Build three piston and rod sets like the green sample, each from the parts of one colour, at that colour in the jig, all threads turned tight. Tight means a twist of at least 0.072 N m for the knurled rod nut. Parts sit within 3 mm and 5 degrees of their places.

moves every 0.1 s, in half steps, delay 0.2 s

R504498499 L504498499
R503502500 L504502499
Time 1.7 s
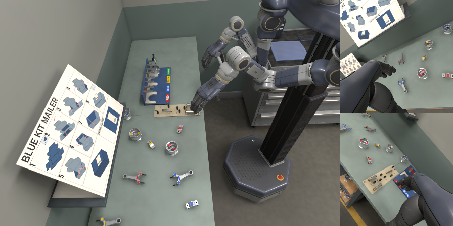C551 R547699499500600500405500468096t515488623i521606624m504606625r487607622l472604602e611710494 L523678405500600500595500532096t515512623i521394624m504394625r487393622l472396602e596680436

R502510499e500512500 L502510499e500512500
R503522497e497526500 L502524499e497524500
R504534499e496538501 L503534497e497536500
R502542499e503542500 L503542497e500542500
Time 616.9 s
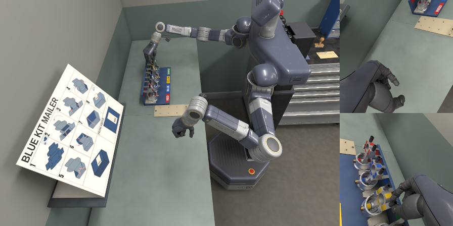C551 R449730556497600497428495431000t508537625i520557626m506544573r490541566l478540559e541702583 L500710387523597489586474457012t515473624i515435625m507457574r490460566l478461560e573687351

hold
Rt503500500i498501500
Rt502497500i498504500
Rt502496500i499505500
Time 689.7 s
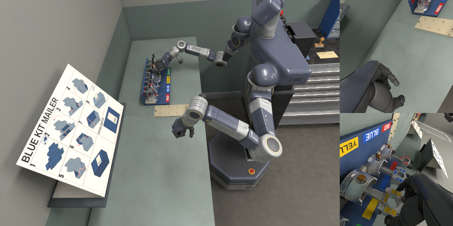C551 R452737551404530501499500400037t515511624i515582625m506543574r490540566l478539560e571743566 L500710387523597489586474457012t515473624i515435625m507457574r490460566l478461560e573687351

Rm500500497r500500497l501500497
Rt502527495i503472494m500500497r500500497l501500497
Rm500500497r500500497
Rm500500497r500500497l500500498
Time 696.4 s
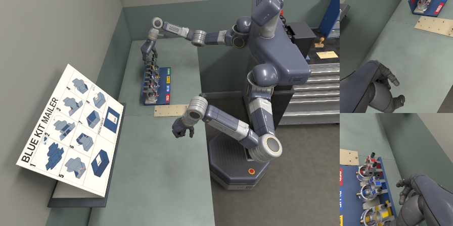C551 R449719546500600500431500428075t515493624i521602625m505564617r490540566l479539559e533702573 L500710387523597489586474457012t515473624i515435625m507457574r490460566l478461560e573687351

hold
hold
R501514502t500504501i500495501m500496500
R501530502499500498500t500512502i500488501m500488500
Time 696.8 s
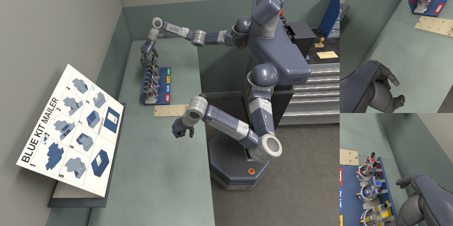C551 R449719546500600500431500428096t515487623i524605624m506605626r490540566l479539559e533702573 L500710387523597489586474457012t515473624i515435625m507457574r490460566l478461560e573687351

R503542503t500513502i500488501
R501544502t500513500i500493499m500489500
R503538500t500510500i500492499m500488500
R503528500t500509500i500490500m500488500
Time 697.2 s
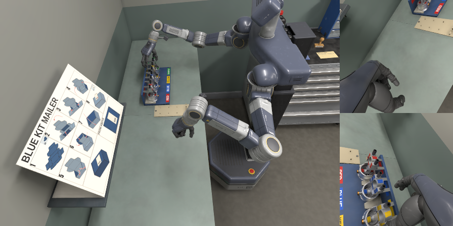C551 R449724546501600500431500428082t515498625i523594626m506596626r490540566l479539559e533705572 L500710387523597489586474457012t515473624i515435625m507457574r490460566l478461560e573687351

R503516500t500512500i500489500m500488500e504504502
Ri500489500m500488500
Rt500509500i500489500m500488500
Rt500509500i500488500m500487500
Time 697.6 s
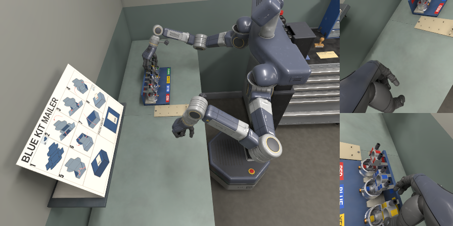C551 R449731546501600500431500428058t515510625i523583626m506582626r490540566l479539559e535709572 L500710387523597489586474457012t515473624i515435625m507457574r490460566l478461560e573687351

Rt500510500i500489500m500494500
Rt500510500i500494500m500495500
Rt500504499i500496499m500496499
Ri500499500m500498500
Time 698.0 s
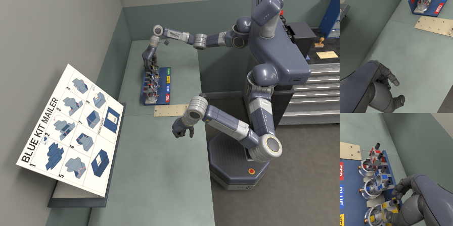C551 R449731546501600500431500428032t515522625i523569626m506568626r490540566l479539559e535709572 L500710387523597489586474457012t515473624i515435625m507457574r490460566l478461560e573687351

Rt500502500
hold
hold
hold
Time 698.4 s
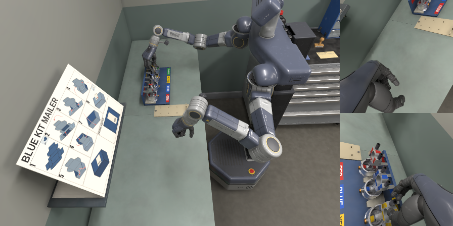C551 R449731546501600500431500428023t515527624i523566626m506565626r490540566l479539559e535709572 L500710387523597489586474457012t515473624i515435625m507457574r490460566l478461560e573687351

hold
Rt499506500i500494500m500494500
hold
Rt500506500i500493500m500494500
Rt500506500i500493500m500494500
Rt500505500i500493500m500494500
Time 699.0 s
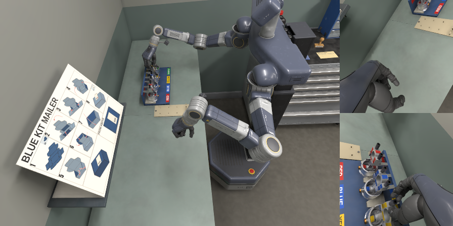C551 R449731546501600500431500428017t515531625i524563626m506563626r490540566l479539559e535709572 L500710387523597489586474457012t515473624i515435625m507457574r490460566l478461560e573687351

Rt500506499i500498499m500494499
Rt501507498i499496498m500497498r500500499
R503500503t501513495i498493497m499495496r500500497l500500498
Rt501514494i498492497m499494496
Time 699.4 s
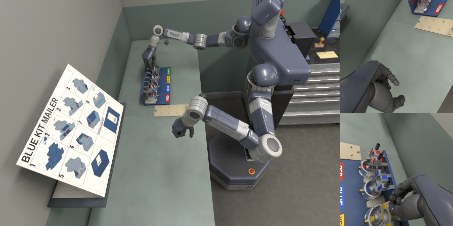C551 R449731546501600500431500428006t515536625i524557627m506557627r490540566l479539559e535709572 L500710387523597489586474457012t515473624i515435625m507457574r490460566l478461560e573687351

Rt501512495r500500497l501500497
Rm500495498r500500497
Rl501501497
Rt502512496r500500497
Rt502513496r500500497l500500498
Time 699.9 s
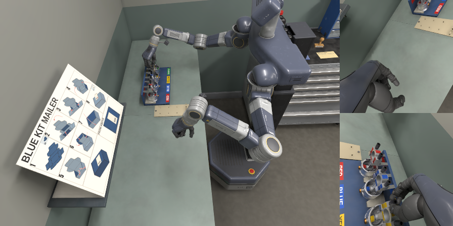C551 R449731546501600500431500428004t515537624i524557626m506556625r491540562l479539556e535709572 L500710387523597489586474457012t515473624i515435625m507457574r490460566l478461560e573687351

Ri499492497m500494497l500500498
Rr499501497l500500498
R503498500500504500500t501514495l500501498
R504498502502536499500i498492497
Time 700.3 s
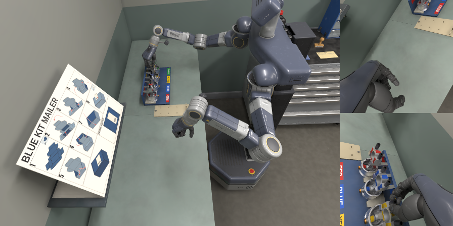C551 R449731546501600500431500428004t515537624i524557626m506556625r491540559l479540553e535709572 L500710387523597489586474457012t515473624i515435625m507457574r490460566l478461560e573687351

R504498502502578499500r500501499l500501499
R506498500501600502500t503516494i497491497m500493497l500501499
R504498499501606502500r500502499
R503498500500608500500m499491496
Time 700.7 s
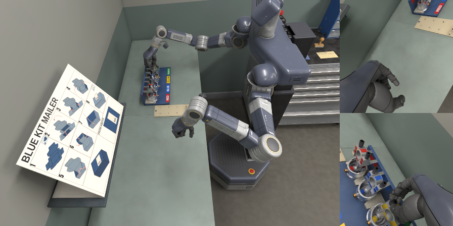C551 R449731546501600500409501459003t513538624i525556625m506557625r490541557l478541552e538713573 L500710387523597489586474457012t515473624i515435625m507457574r490460566l478461560e573687351

R503500500500610500500t507515495m499490495e471492470
R501500502500612500500t510515495m499489495
R501498502502612499500
R503498503503584500500t512515495i499495498m499488494
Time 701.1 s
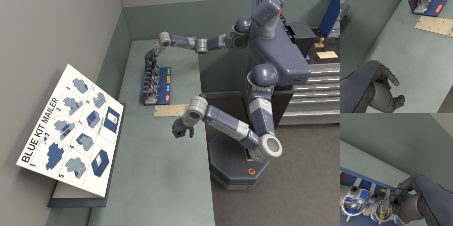C551 R449731545501600500407501538002t509539623i524553625m506558626r490543556l478542551e537716569 L500710387524597489586474457012t515473624i515435625m507457574r490460566l478461560e573687351

R504498505501538502500
hold
R505498506i499498499m499486493
Rm499487494
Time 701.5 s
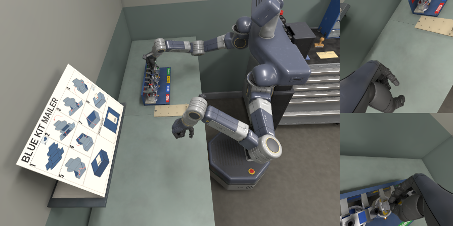C551 R449731545500600500436500577002t514539624i524551624m506560626r490543556l478542551e529712560 L500710387524597489586474457012t515473624i515435625m507457574r490460566l478461560e573687351

Rt503507498i499499500m500494498
R501498504t500499500i500499500m501500500
Rt500498500i500501500m500502500
Rt500497500i500503500m500502500
Rt500496500i500505500m499503500
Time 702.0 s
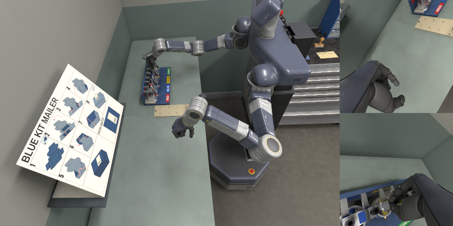C551 R449731545500600500436500577003t514538624i524552625m507561627r490543556l478542551e529712560 L500710387523597489586474457012t515473624i515435625m507457574r490460566l478461560e573687351

Rt500492500i501510500m500507499r500499502l500499502
Ri500514501m500505499r500499504l501497503
Rt501495500i499513500m500501499r500497505l501498505
Ri499505501r500499506l500499503
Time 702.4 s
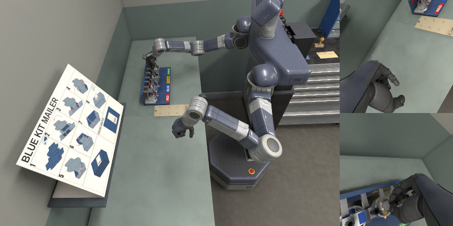C551 R449731545501600500436500577012t514533624i524557624m506565626r490542556l478541551e529712560 L500710387523597489586474457012t515473624i515435625m507457574r490460566l478461560e573687351

Rl500500502
Ri500497501r500501503l500500502
R500500500500500500500i500498500r500500502
Rr500500502
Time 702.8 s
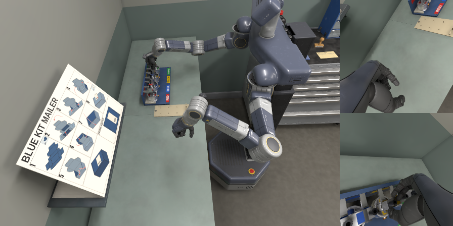C551 R449731545501600500436500577023t515529624i524567625m506566625r490540563l478539556e529712560 L500710387523597489586474457012t515473624i515435625m507457574r490460566l478461560e573687351

R503498500l500500502
R504498502500476500500
R505498503500440500500e528512542
R505500506500420500500l501500501
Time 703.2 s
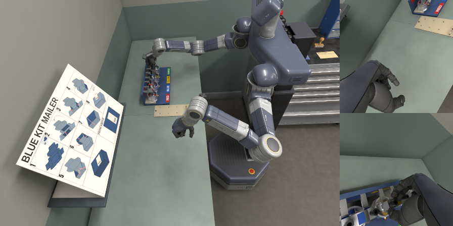C551 R449731545501600500436500577022t515528624i523565625m506566625r490540565l478539558e529712560 L500710387523597489586474457012t515473624i515435625m507457574r490460566l478461560e573687351

R505500506500412500500
R503498503497410500500
R501498502497412500500
R500500503498412501500e513490524
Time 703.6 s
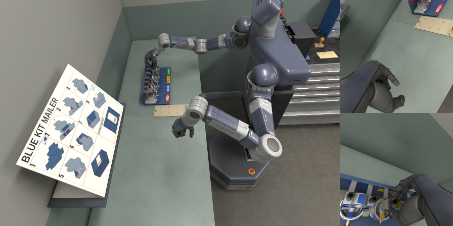C551 R449731546501600501405501532022t515528624i524565625m506566625r490541566l479539559e536715569 L500710387523597489586474457012t515473624i515435625m507457574r490460566l478461560e573687351

R500498503498412501500
R501498504500412500500
R501498502500410500500
R501498502498434501500
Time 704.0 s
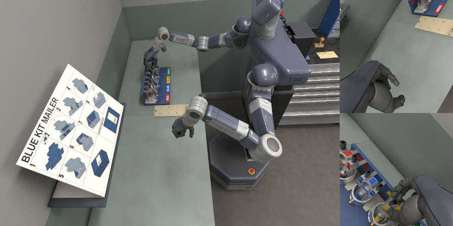C551 R449731546501600500406501467022t515528624i524565625m506566625r490541566l479539559e539714574 L500710387523597489586474457012t515473624i515435625m507457574r490460566l478461560e573687351

R502498499498470501500
R503500500
hold
hold
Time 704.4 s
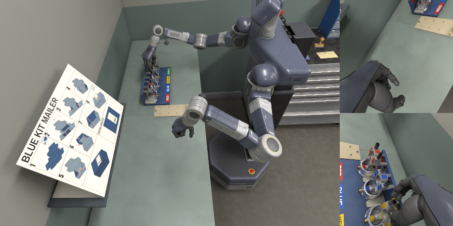C551 R448731546501600500431501428022t515528624i524565625m506566625r490541566l479539560e535708573 L500710387523597489586474457012t515473624i515435625m507457574r490460566l478461560e573687351

hold
R504500502
hold
hold
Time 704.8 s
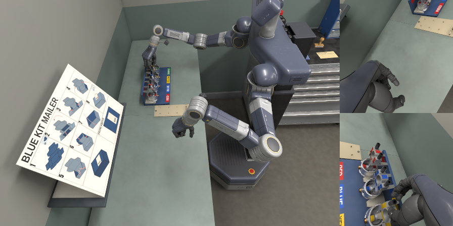C551 R449731546501600500431501428022t515528624i524565625m506566625r490541566l479539560e535708572 L500710387523597489586474457012t515473624i515435625m507457574r490460566l478461560e573687351

hold
Rt500504500i500495500m500495500
hold
Ri500495500m500495500
Rt500503500i500495500m500495500
Rt500503500i500495500m500495500
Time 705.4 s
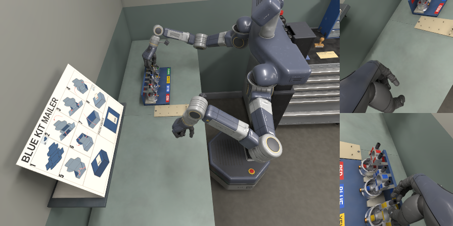C551 R449731546501600500431501428018t515530624i524563625m506563625r490541566l479539560e535709573 L500710387523597489586474457012t515473624i515435625m507457574r490460566l478461560e573687351

Ri500499500m500495500
Rt500503501m500494500
Rt500503500m500500499
Rt500504500
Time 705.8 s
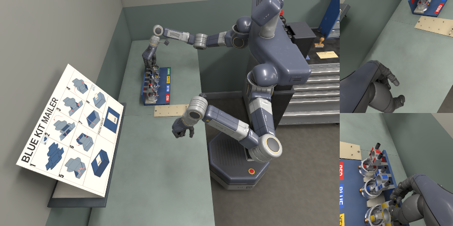C551 R449731546501600500431501428008t515534624i524558626m506557626r490541566l479539560e535709573 L500710387523597489586474457012t515473624i515435625m507457574r490460566l478461560e573687351

Rt500504498i499496499m500496498
Rt501510496i499492497m499491497r500500498l500500498
Rt501512495i498491497m499489496r500500497
R504498502500524500500l501500497
R504498502500564500500t501512496m500494498r500500497
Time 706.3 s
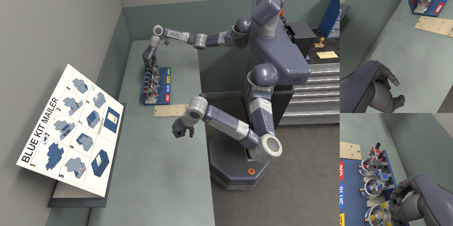C551 R449731546501600500431501428005t515537624i524558626m506556626r490541565l479539559e535709573 L500710387523597489586474457012t515473624i515435625m507457574r490460566l478461560e573687351

R506498500500592500500i499492497m500496498r500500497l501501497
R506498500501600502500e517524501
R504500499501602502500t504512496m500494497r500500497l500500498
R503500500500602500500t505510497l500500498
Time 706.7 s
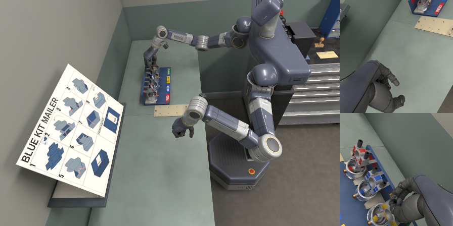C551 R449731546501600500408501461003t513538623i524558625m506554625r490540562l479539556e539714574 L500710387523597489586474457012t515473624i515435625m507457574r490460566l478461560e573687351

R503498500498580501500t506510497m500492496r500501497l500500498
R503496500500540503500t507511497i497492498l500501498
R503498500500510500500t509513496i497491497m500492496
Rt509515494i497490496m500491495r499501498l500501499
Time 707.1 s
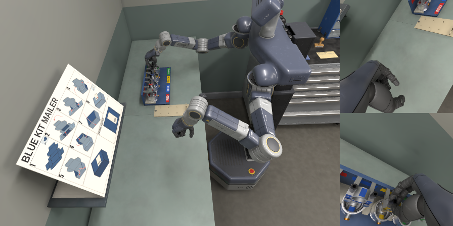C551 R449731546500600500405500530001t511539623i525557625m506554625r491541559l479540553e537716570 L500710387524597489586474457012t515473624i515435625m507457574r490460566l478461560e573687351

Rt510516494i497489495l500501499
Rt505508498i498494498m499495498r500500499
Rt499500500i500499500m500502501r501499501l500499501
Rt499498500i500501500m500505501l500499501
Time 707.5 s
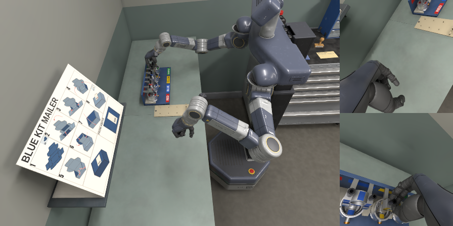C551 R449731546500600500406500534001t511540623i525557625m507553625r490542557l479541552e537716569 L500710387523597489586474457012t515473624i515435625m507457574r490460566l478461560e573687351

Rt500497500i500502500m500505501r500500501
R501498502t500496500i499503500m500506501
Rt501492501i500506500m500512501r500500502l501500502
Rt503493501i499506499m500512500r500498503l500500502
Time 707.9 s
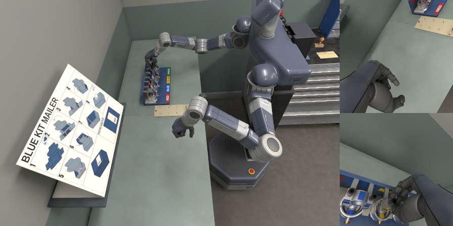C551 R449731546500600500406500534006t510537623i525561626m506555625r491541557l478540552e537716569 L500710387523597489586474457012t515473624i515435625m507457574r490460566l478461560e573687351

Rt504494501i499503500m500507500r500499506l501499505
Rm500501500l500499504
Ri500499500l500500503
Rt501499500r499500502l500500502
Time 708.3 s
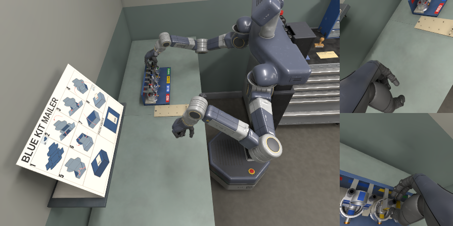C551 R449731546500600500406500534022t514530624i524566626m506567625r491540562l479540556e537715569 L500710387523597489586474457012t515473624i515435625m507457574r490460566l478461560e573687351

Rr499500502l500500502
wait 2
R503476503500496500500r500500501e494482508
R504458505500488500500
R502466511500468500500
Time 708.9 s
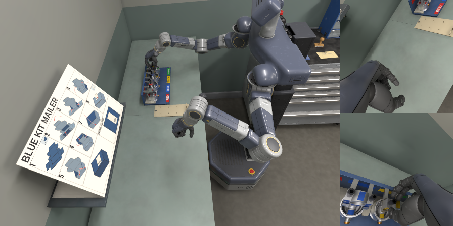C551 R449731546500600500406500534022t515528624i524565625m506565625r490540565l478539559e537715569 L500710387523597489586474457012t515473624i515435625m507457574r490460566l478461560e573687351

R503486519500450500500
R503496524500442500500
R503498524500440500500
R501496523498438501500
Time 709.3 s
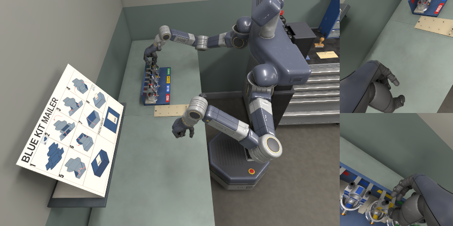C551 R449725548501600501400501506022t515528624i524565625m506565625r490540566l478539559e537712573 L500710387523597489586474457012t515473624i515435625m507457574r490460566l478461560e573687351

R501496520498438501500
R503498521500438500500
R503500521501440502500
R501506520501444502500
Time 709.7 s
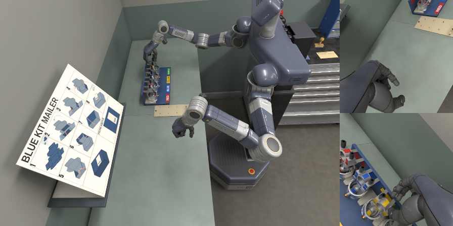C551 R449725553501600500408501461022t515528624i524565625m506565625r490540566l478539559e539711576 L500710387523597489586474457012t515473624i515435625m507457574r490460566l478461560e573687351

R502514517500452500500e483472496
R504526510500470500500e492488497
R503534503
R503524500
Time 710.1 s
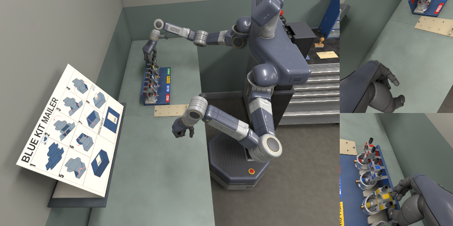C551 R449727557500600500429500429022t515528624i524565625m506565625r490540566l478539559e536705576 L500710387523597489586474457012t515473624i515435625m507457574r490460566l478461560e573687351

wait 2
R503500500
Rt500504500i500496500m500496500
Ri500495500m500495500
Rt500504500i500495500m500495500
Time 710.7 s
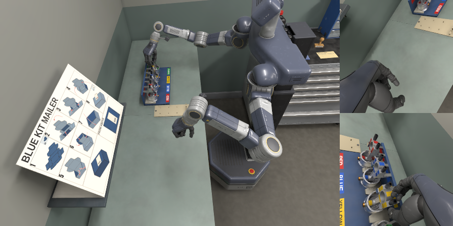C551 R449731557500600501431501428022t515528624i524565625m506565625r490540566l478539559e537707576 L500710387523597489586474457012t515473624i515435625m507457574r490460566l478461560e573687351

Rt500504500i500495500m500495500
Rt500504500i500494500m500495500
Rt500504500i500499500m500495500
Rt500504500m500500499
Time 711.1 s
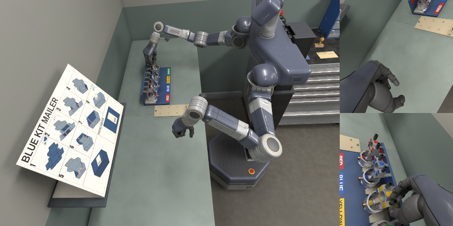C551 R449731557500600501431501428012t515533624i524560626m506560625r490540566l478539559e537707575 L500710387523597489586474457012t515473624i515435625m507457574r490460566l478461560e573687351

Rt500501500i499499499m500499499
Rt501506498i499493498m500495498r500500499
Rt501513495i498489497m499491497r500500497l501500498
R503498500500506500500
R504498502500538500500r500500497l501501497
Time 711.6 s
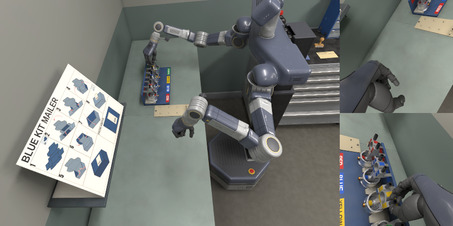C551 R449731557500600501431501428007t515536624i524558626m506558625r490540566l478539559e537707575 L500710387523597489586474457012t515473624i515435625m507457574r490460566l478461560e573687351

R504498502500574500500r500500497
R504498502501590502500i498493497l501500498
R504498502500592503500t503513496i498491497r500500497l500500498
R503498500498592501500t505510497i498493498l500500498e502514493
